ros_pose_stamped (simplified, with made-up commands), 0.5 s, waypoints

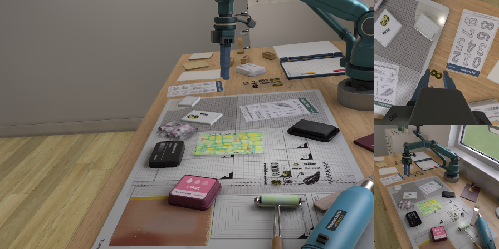R 283 -288 63, 13 6 -99, -17 -98 -8, 32. Camera 712 775 412, -24 -88 -40, -94 31 -12
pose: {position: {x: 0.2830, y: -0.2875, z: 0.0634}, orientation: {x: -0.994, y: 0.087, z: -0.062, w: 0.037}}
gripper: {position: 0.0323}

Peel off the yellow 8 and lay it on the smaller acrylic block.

pose: {position: {x: 0.3965, y: -0.2739, z: 0.0495}, orientation: {x: -0.954, y: 0.262, z: -0.139, w: -0.034}}
gripper: {position: 0.0265}
